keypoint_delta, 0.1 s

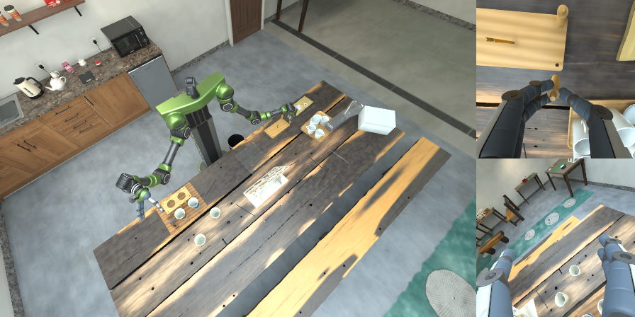R -558 1100 235, 36 51 -78, -91 37 -18, 126, tips 0 -75 146, 12 74 147, -12 74 147. L 454 1707 1339, 0 100 0, 79 0 62, 5, tips 0 12 144, 12 -11 146, -12 -10 146. Base. Camera 1850, -6 89 46, 100 6 0

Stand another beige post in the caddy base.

R500500500500500500500500500t500500500i500500500m500500500 L495504512495501496504501503t500481491i500522489m500518492 B500500500
